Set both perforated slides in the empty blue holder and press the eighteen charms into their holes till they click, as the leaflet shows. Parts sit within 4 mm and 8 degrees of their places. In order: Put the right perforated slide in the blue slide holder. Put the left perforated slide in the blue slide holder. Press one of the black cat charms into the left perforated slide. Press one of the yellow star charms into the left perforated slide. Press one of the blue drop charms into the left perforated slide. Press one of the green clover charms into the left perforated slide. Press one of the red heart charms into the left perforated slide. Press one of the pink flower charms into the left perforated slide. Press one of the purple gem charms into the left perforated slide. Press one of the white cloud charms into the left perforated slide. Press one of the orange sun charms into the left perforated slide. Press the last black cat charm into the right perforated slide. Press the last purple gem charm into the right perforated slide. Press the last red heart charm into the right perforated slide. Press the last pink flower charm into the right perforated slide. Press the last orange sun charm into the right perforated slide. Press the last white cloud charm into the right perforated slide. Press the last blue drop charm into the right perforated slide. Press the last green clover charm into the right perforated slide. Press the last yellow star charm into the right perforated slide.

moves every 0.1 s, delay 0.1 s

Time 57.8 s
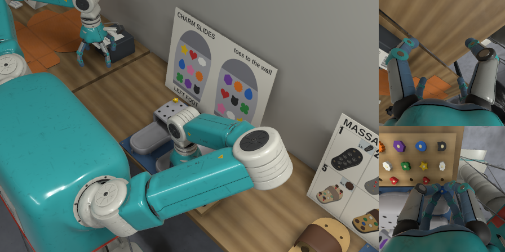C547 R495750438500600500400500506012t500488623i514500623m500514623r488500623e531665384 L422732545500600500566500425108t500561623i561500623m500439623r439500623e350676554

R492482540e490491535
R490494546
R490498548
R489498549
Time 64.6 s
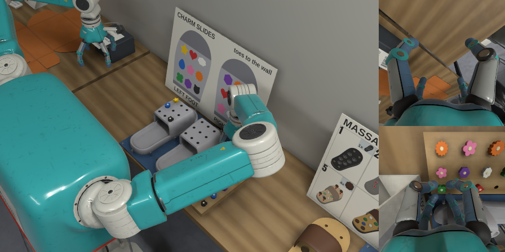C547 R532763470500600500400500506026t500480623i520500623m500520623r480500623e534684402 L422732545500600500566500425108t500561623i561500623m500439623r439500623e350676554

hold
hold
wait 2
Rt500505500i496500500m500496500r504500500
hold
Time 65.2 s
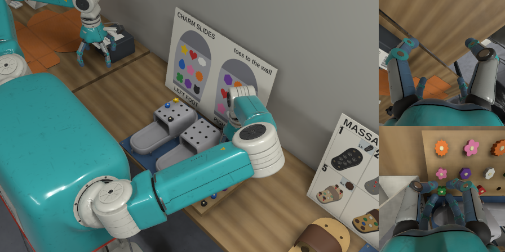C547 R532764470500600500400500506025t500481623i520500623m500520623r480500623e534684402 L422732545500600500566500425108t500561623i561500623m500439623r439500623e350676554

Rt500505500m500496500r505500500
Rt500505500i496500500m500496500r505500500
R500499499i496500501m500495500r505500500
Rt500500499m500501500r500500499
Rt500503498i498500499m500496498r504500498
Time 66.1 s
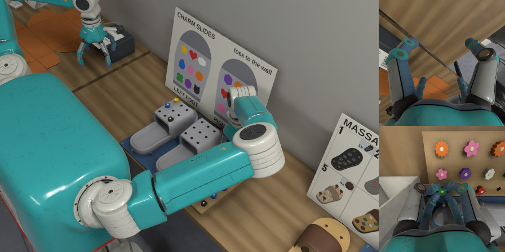C547 R533764470500600500400500506015t500487623i514500622m500516623r485500623e534684402 L422732545500600500566500425108t500561623i561500623m500439623r439500623e350676554

R499489500
R499477500m500492496
R499465500
R492459503
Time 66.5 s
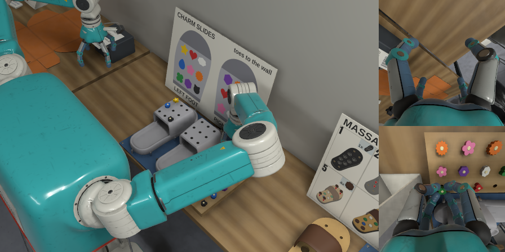C547 R532758470500600500400500506015t500487624i514500623m500516623r485500623e534680400 L422732545500600500566500425108t500561623i561500623m500439623r439500623e350676554

R480460509
R468470517
R458485522
R453495524
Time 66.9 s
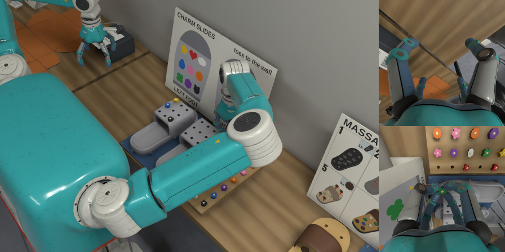C547 R522743475500600500400500506015t500487624i514500623m500516623r485500623e529674406 L422732545500600500566500425108t500561623i561500623m500439623r439500623e350676554

R452499524
R452499524e480494532
R452498525
R452498525
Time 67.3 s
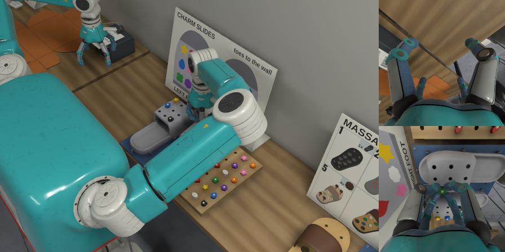C547 R501743485500600500400500506015t500487624i514500623m500516623r485500623e520671420 L422732545500600500566500425108t500561623i561500623m500439623r439500623e350676554

R452499524
R454499523
R457498522501499500500
R467501517
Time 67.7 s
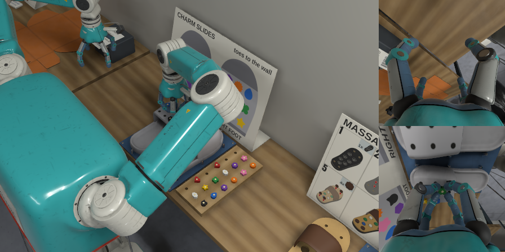C547 R481743495500600500400500506015t500487624i514500623m500516623r485500623e509672433 L422732545500600500566500425108t500561623i561500623m500439623r439500623e350676554

R481505509
R492505504
R498503501
R499501500
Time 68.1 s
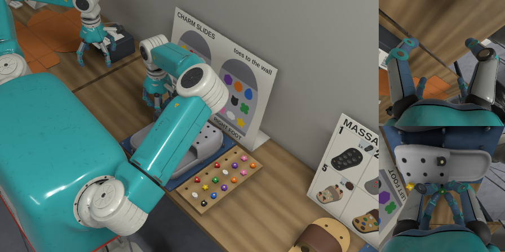C547 R473745499500600500400500505015t500487624i514500623m500516623r485500623e505673436 L422732545500600500566500425108t500561623i561500623m500439623r439500623e350676554

hold
hold
hold
R500500500
R500502500
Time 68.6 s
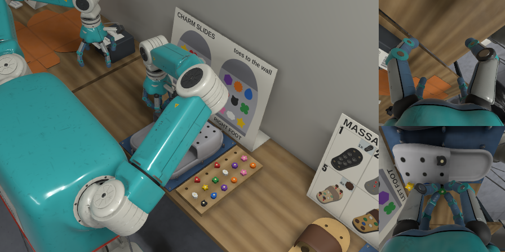C547 R473746499500600500400500505015t500487624i514500623m500516623r485500623e505674436 L422732545500600500566500425108t500561623i561500623m500439623r439500623e350676554

R500505500
R500507499
hold
R499501499
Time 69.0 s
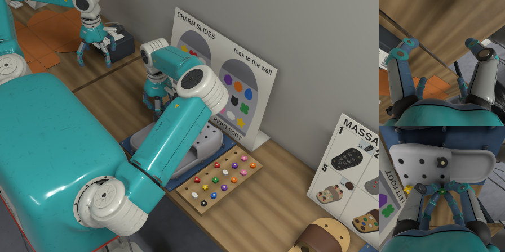C547 R474748499500600500400500505015t500487624i514500623m500516623r485500623e505675437 L422732545500600500566500425108t500561623i561500623m500439623r439500623e350676554

hold
hold
R499504500t500510494i487501493m499485493r515501492
R499508500t500517490i478501486m499476486r524501485
R499512499t500520487i474501482m499472481r527501481
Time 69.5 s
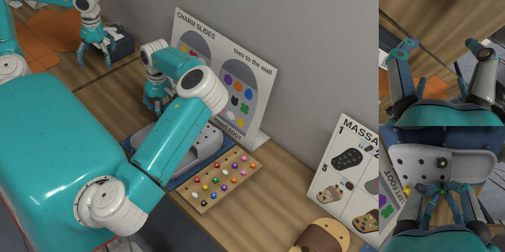C547 R474749499500600501400500505014t500488623i514500622m500515623r487500622e505675437 L422732545500600500566500425108t500561623i561500623m500439623r439500623e350676554

R499515499t500519488i475501483m499472482r527501482
R499515499499500500500
R499512499
R499504499
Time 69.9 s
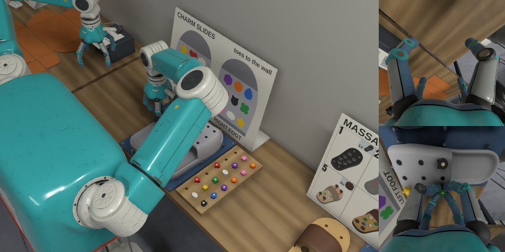C547 R474750499500600501400500505013t500489622i513500621m500515622r487500622e505676437 L421732544500600500566500425108t500561623i561500623m500439623r439500623e350676554

R499498499
R499497499
hold
hold
Rt500514492i482500490m500479488r520500488
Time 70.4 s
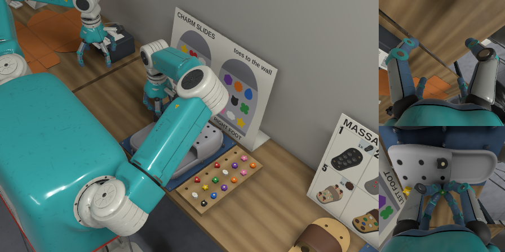C547 R474749499500600500400500505013t500488622i513500622m500515623r487500622e505675437 L422732545500600500566500425108t500561623i561500623m500439623r439500623e350676554

Rt500510495i487500493m500484492r515500492
Rt500504498i495500498m500494498r506500498
Rt500499500i500500499m500501500r499500500
Rt500498500i502500500m500502500r498500500
Rt500497499i503500499m500503499r497500499
Ri503500500m500503500
Rt500498500r498500500
Rt500497500i500500501m500501500
R499498500t500497501i501500501r498500501
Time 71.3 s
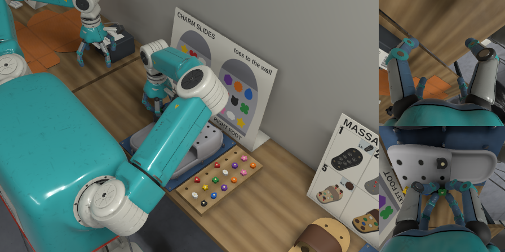C547 R473749499500600500400500505023t500483622i518500622m500520623r482500622e505675437 L422732545500600500566500425108t500561623i561500623m500439623r439500623e350676554

R499492500
R502486498
R512484487t500499500i501500500r499500500
R523487475i502500500r499500500
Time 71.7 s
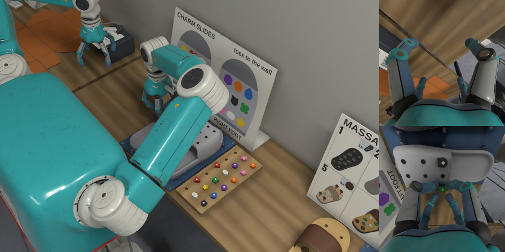C547 R475745497500600500400500505025t500481623i518500623m500519623r481500623e507673434 L421732545500600500566500425108t500561623i561500623m500439623r439500623e350676554

R533492467t500499500
R537497462
R538499460
R537499461
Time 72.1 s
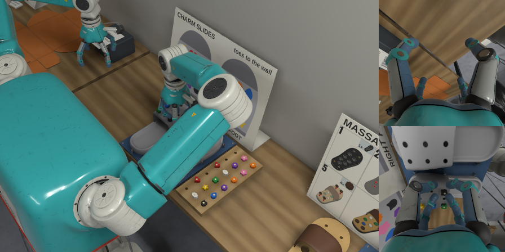C547 R491743482500600501400500505025t500480623i520500623m500519623r480500623e520669418 L422732545500600500566500425108t500561623i561500623m500439623r439500623e350676554

R538499461
R538499460
R537502460499501500500
R535508463
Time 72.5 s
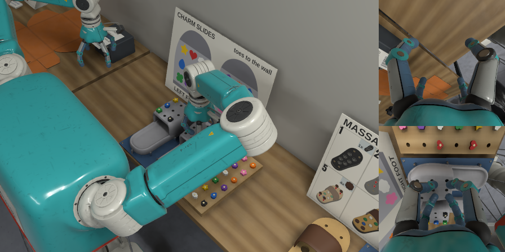C547 R508744465500600500400500506025t500480623i520500623m500519623r480500623e530669399 L422732545500600500566500425108t500561623i561500623m500439623r439500623e350676554

R527523472
R519536481
R509537490e506516500 L499499500
R502530496
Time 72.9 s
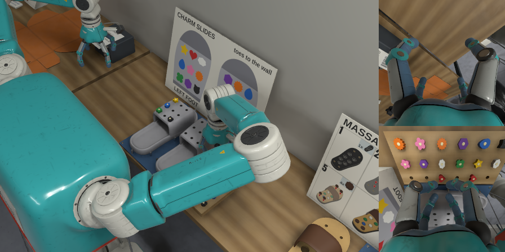C547 R518757457500600500400500506026t500480623i520500623m500519623r480500623e534676392 L422732545500600500567500425108t500561623i561500623m500439623r439500623e350676554

R499520499
R499512500
R500506500
hold
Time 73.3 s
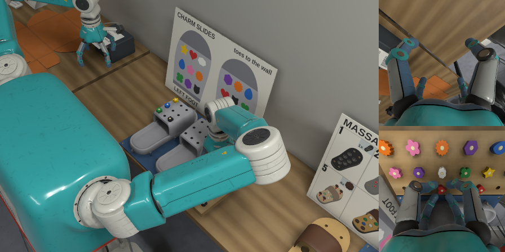C547 R518764457500600500400500506026t500480623i520500623m500519623r480500623e535679394 L422732545500600500566500425108t500561623i561500623m500439623r439500623e350676554

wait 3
Rt500505500i496500500m500496500r505500500
hold
Rt500505500r505500500
Rt500505500i496500500m500496500r505500500
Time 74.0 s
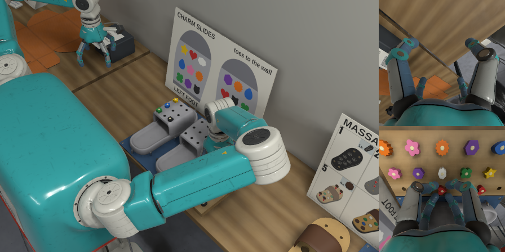C547 R518764457500600500400500506019t500484623i517500623m500517623r484500623e535679394 L421732545500600500566500425108t500561623i561500623m500439623r439500623e350676554

Rt500505500i496500500m500496500r505500500
Rt500500499m500496501r501500500
Rt500499499i496500500m500495500
Ri496500500m500500499
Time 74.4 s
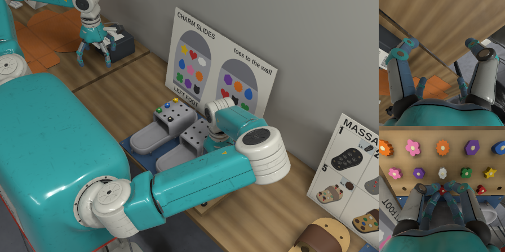C547 R518764457500600500400500506014t500486623i514500623m500514624r486500624e535679394 L421732545500600500566500425108t500561623i561500623m500439623r439500623e350676554

Rt500501500i499500500m500498499r503500499
Rt500505498i495500497m500493496r508500496
Ri494500496m500491496r510500496
Rt500505498
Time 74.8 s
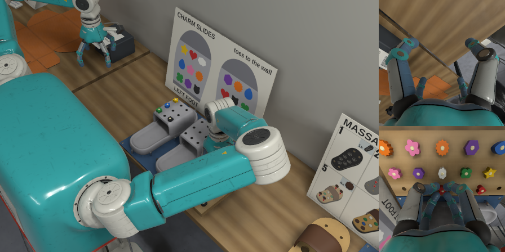C547 R518764457500600500400500506013t500487623i512500623m500513623r487500623e535679394 L421732545500600500566500425108t500561623i561500623m500439623r439500623e350676554

R499496499r508500497
R499489499i494500497r508500496
R499477500
R499464500
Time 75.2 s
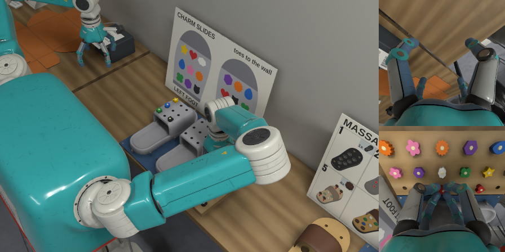C547 R518762456500600500400500506012t500487623i512500622m500512623r487500623e535678393 L422732545500600500566500425108t500561623i561500623m500439623r439500623e350676554

R495458508
R488461521
R482471534
R477486543 L500499500
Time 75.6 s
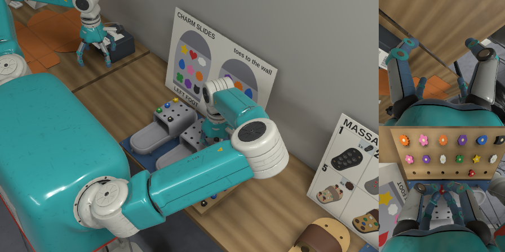C547 R514745463500600500400500506012t500487623i512500622m500512623r487500623e531670398 L421732545500600500566500425108t500561623i561500623m500439623r439500623e350676554

R475496547e482500549
R474499548
R474499548
R474499548
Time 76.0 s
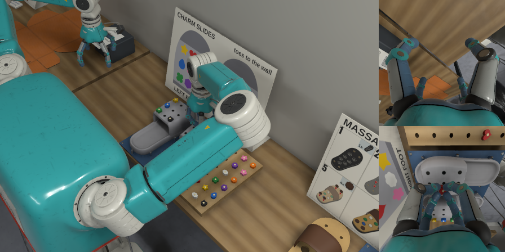C547 R504743480500600499400500506012t500487623i512500622m500512623r487500623e524671413 L422732545500600500566500425108t500561623i561500623m500439623r439500623e350676554

R475499546
R477498543
R482500533i495500498m501492497r507500497
R489505519m501492497
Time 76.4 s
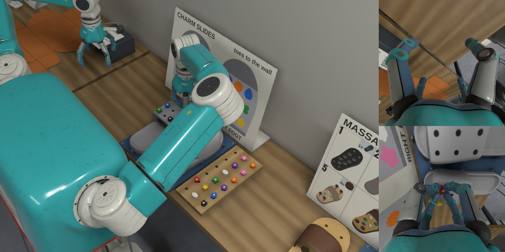C547 R492743502500600499400500506012t500487623i512500622m500513623r487500623e509677435 L422732545500600500566500425108t500561623i561500623m500439623r439500623e350676554

R496506507m501491496
R499503502i494500497m502491495
R499500501m502492496
Rm502492496
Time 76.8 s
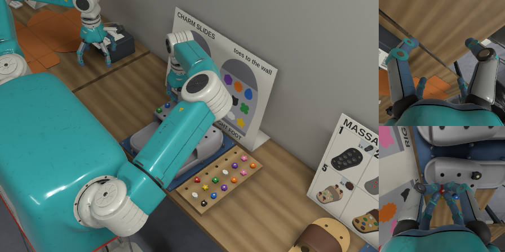C547 R491745506500600500400500506012t500487623i513500623m500512623r487500623e508679437 L422732545500600500566500425108t500561623i561500623m500439623r439500623e350676554

Rm502492497
Rm502492496
Rm502491496
Rm502491496
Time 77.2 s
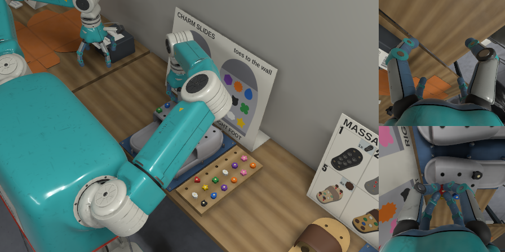C547 R491746506500600500400500506012t500487623i512500623m500512623r487500623e508679437 L422732545500600500566500425108t500561623i561500623m500439623r439500623e350676554

Rm502491496
R499499499m502491496
R499500500m502491496
R500503500m502491496
R500506500m502491496r506500497
R499506500m502491496
